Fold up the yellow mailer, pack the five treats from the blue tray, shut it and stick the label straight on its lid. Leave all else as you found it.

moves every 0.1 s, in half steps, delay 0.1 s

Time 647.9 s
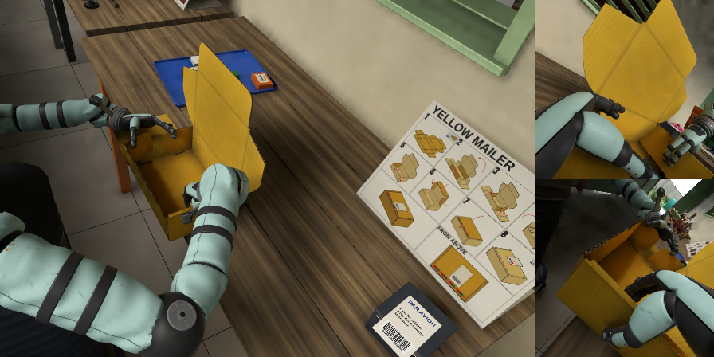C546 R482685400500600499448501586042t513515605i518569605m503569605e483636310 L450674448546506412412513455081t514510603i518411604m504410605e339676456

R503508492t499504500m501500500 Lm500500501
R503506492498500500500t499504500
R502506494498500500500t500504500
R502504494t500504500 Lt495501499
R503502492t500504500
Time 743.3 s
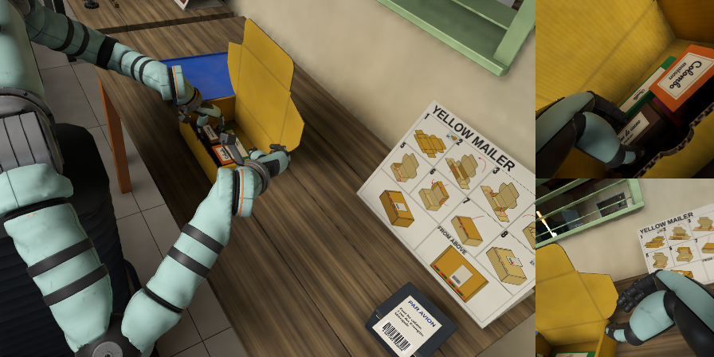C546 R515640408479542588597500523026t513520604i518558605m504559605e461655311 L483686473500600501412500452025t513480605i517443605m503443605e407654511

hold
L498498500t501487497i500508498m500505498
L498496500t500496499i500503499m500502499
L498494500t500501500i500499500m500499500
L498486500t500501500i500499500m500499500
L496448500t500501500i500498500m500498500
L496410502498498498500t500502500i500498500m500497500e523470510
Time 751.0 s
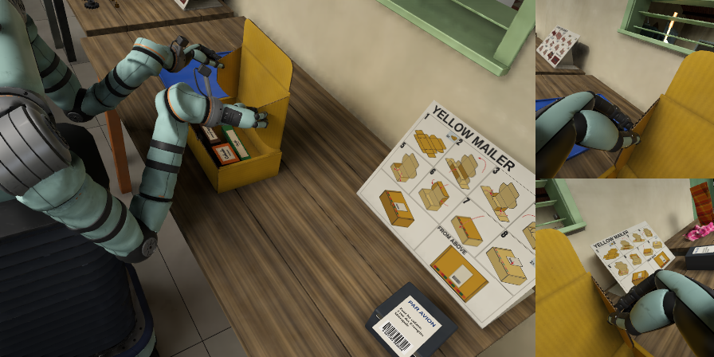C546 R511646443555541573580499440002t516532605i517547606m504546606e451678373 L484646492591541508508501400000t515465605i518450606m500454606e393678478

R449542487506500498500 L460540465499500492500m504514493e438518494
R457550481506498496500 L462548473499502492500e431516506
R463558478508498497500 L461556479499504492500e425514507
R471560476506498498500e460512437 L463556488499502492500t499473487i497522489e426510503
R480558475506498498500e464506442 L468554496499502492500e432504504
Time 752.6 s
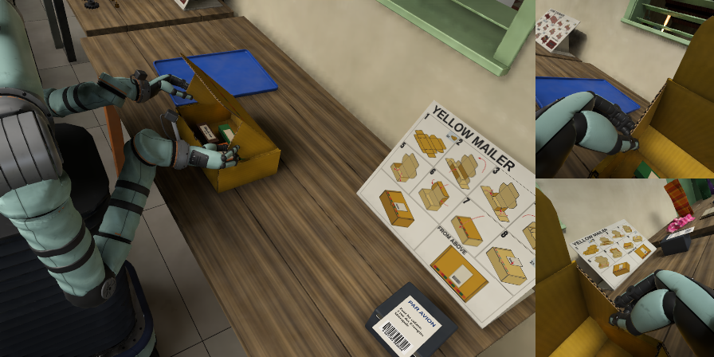C546 R499664433561530573577500436000t514532605i523544606m503543605e437682352 L466664487593536488487501401008t511469606i520449606m508449608e356678490

Rt499515494m500498499 L485498511501538508500t501507499i500494499m500493499e467446600
Rt499514495i494488495 L490492523502536504500t501514499i498486499m498490498e471430606
L500476538506534496500t501517500i498482500m497487498e478422599
Ri496488495 L511460549511530489500t501518500i498482500m498486498e486420587
L517452551511528485500t501520500i499483500m497483499e493418578
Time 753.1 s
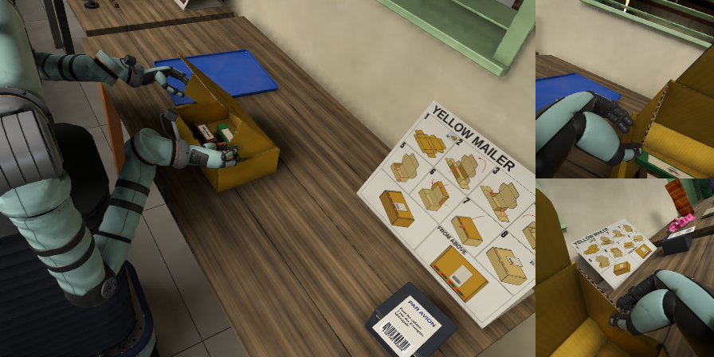C546 R499664434560530574577500437000t513532605i517544606m503544605e437682352 L463663491583540461457503410028t512480604i519437605m507441606e349664511

Rt501513495i500490496 L519444547513528487500t501519500i499485500m498483500e501412572
Ri498489495 L520426531516526497500t500512500i500491500m498488500e521390580
L521410513518524507500i500498500
L524404502519522515500
L525404490519520521500t500499500
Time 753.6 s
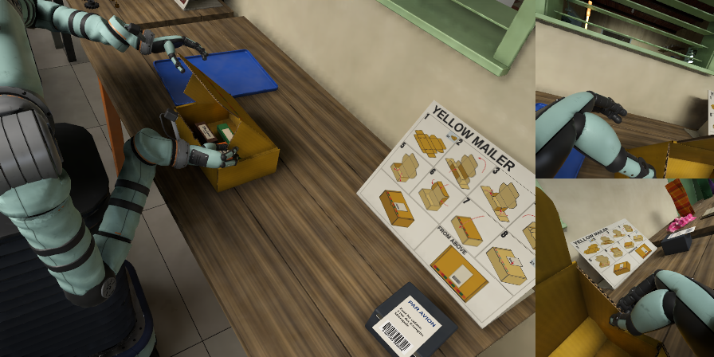C546 R499664434560531574577500437000t513532605i516544606m503544605e437682352 L468645501573542446436516425071t512503605i518418605m504420605e353636533

L528414472519516523500
L533430452519514521500
L539458428517512517500
L542484413513508513500
L544496405511504511500
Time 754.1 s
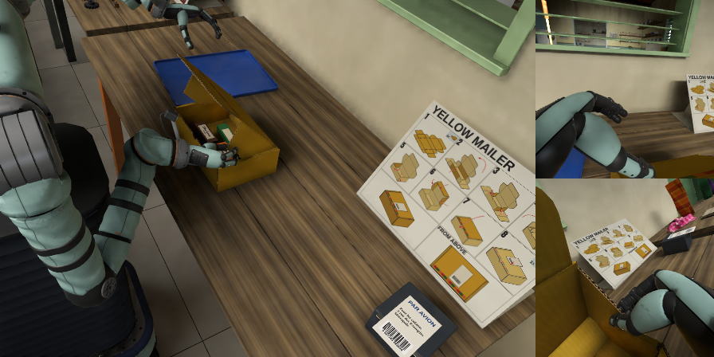C546 R499664434560531574577500437000t513532604i516544606m503544605e437682352 L478627489554565446422514439070t512502605i518420605m504419605e379612540

L542498405511504511500e622508472
L542498405511506511500e619496462
Rt499513495i501490496m500498499 L540498406511504511500
L538498408511504509500
L534502414509504509500
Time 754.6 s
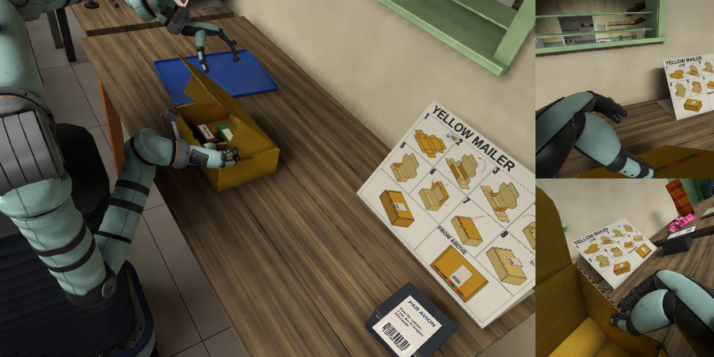C546 R499664434560531574577500437000t513532604i516544606m503544605e437682352 L489628466545575451419512443070t512502605i518420605m504419605e406613532

L525506425508502507500
L514508439506500502500
L506504466504500500500
L501498490
hold
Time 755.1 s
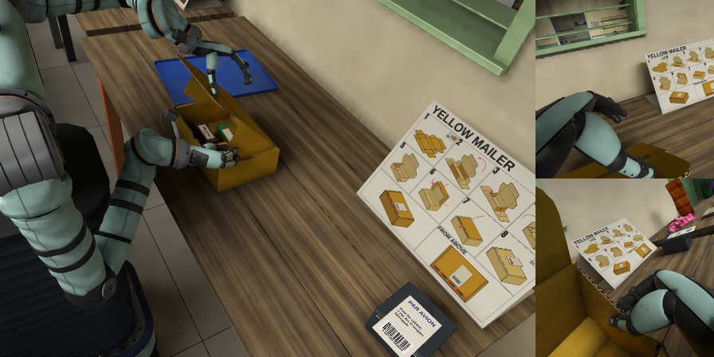C546 R499664434560531574577500437000t513532605i518544606m503544605e437682352 L496630448540580456417511445069t512501605i518420605m504419605e424611519

hold
R496498498498484502500t499510497i499492497m501499500e497496478
R492498493496468502500t500503499i500497499m500499500e495494456 L498498498
R489496487496462504500t500499500i500500499m500501500e504490440
R487498483494462504500t500499500i500500499
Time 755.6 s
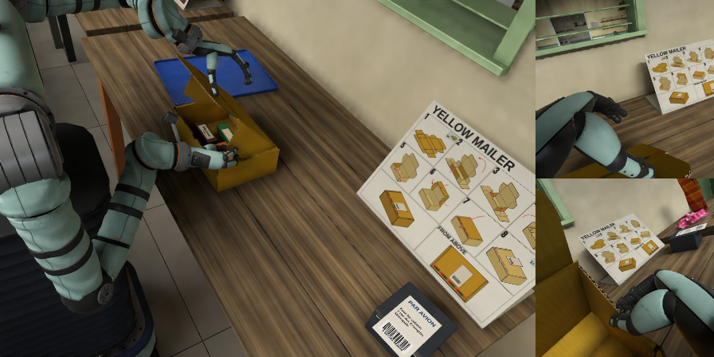C546 R498665433548533581586500449002t513531605i518546606m503544606e437681344 L496630448540580455417511446069t512501605i518420605m504419605e424612519

R487498481492462503500t500499499i500500499m500502499
R489500481492462503500t500500499i500501499m500503499
R499500488494462502500t500495500i500506500m500507500
R508502495496462500500t500490500i500512500m500512501e572440435
R512504499500464500500t500485500i500516500m500515501e574434441 Lt501501500
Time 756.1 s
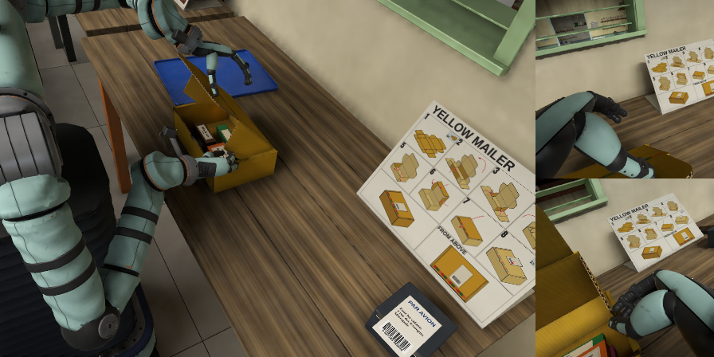C546 R495665430519539590598500479007t513528604i518548605m503548604e447673328 L496630448540580455417511446069t512501605i518420605m504419605e424611519

R514504501502464500500t500483500i500517500m500516500e565434452
R516504503506464500500t500481500i500518500m500517500e556438466 Lt501502499
R516504507508468501500t500487500i500513500m500514500e548446477
R513504509508472501500e543456489
R511504509510476501500e536466496
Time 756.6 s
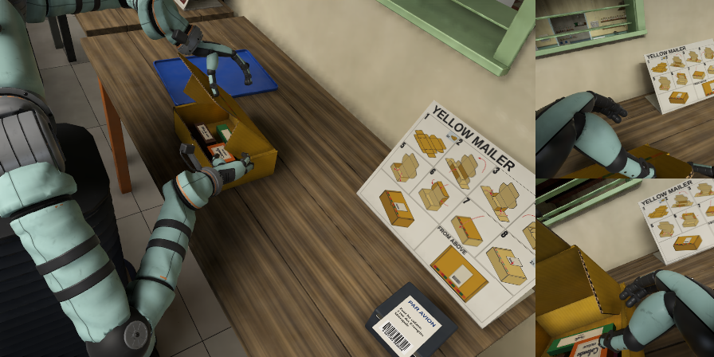C546 R499667431489536592599500512053t513506605i518572606m503571605e463657316 L496630448540580456417511446070t513502604i518420605m504419605e423611519

R509504509510482503500e526480504 Lt499501500
R507506510508486503500e518490507
R505504508508492501500e511500511
R504504506508494501500
R502504506508496495500
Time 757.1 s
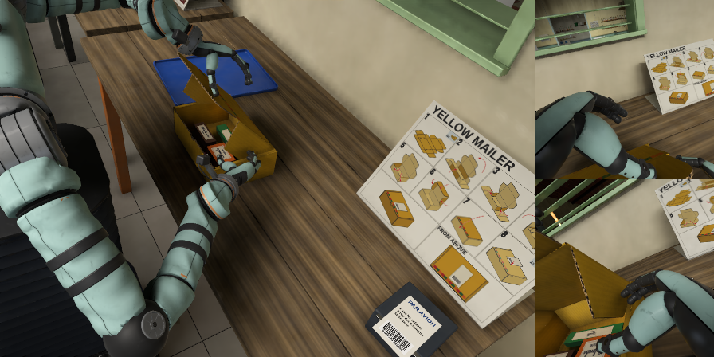C546 R501669433474528592596500528059t513503605i518575605m503575605e469652316 L496630448540580455417511446070t513502604i518420605m504419605e424611519

R502502506509498485500
R502502506507498482500
R502502506507498482500
R500506504 Lt499501500
R498510502 L494500500
